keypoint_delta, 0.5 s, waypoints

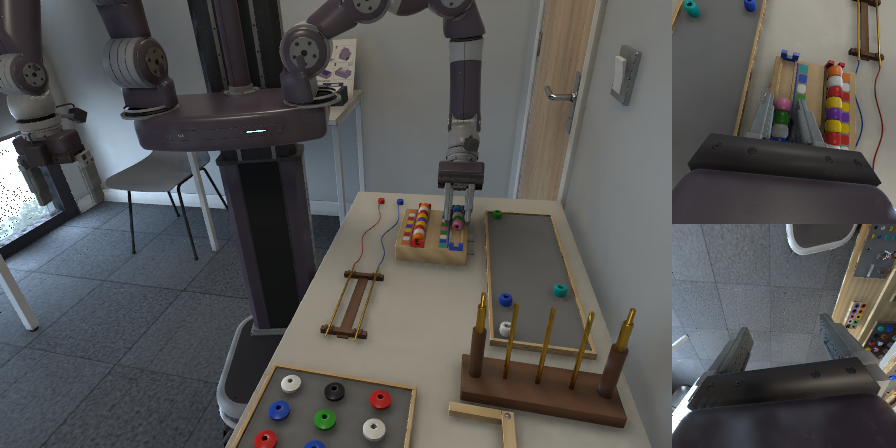R -534 316 739, 0 100 0, 100 0 -3, 94. L 227 460 809, -19 71 -68, -96 -1 27, 30. Base. Camera 519, -4 49 87, 100 8 0

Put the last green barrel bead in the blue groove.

R500500500500500500500500500 L509472491493518528490517518 B500500500
